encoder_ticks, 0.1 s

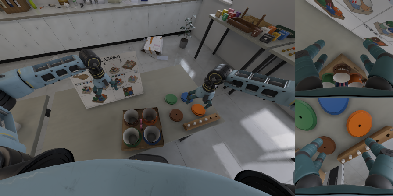R joints 91 57 -107 105 -94 74 -29, 460 -252 121, 0 1 -100, -22 -98 -1, 88, tips 19 -52 131, 19 52 131, -19 52 131, -19 -52 131. L joints 80 62 -88 105 -96 84 10, 464 278 152, 0 0 -100, 83 -55 0, 79, tips 19 48 131, 19 -47 131, -19 -48 131, -19 48 131. Torso joints 738. Base. Head 6 56. Camera 124 7 632, 55 6 -83, 10 -100 0
3083,2699,831,3241,984,2890,1716,88,19,-52,131,19,52,131,-19,52,131,-19,-52,131,2957,2755,1045,3244,950,3006,2157,79,19,48,131,19,-47,131,-19,-48,131,-19,48,131,738,0,0,2048,2113,2687

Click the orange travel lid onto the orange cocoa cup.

3058,2728,817,3157,985,2857,1539,88,19,-52,131,19,52,131,-19,52,132,-19,-52,131,2957,2755,1046,3244,950,3007,2157,79,19,48,131,19,-48,131,-19,-49,131,-19,48,131,737,0,0,2048,2113,2687
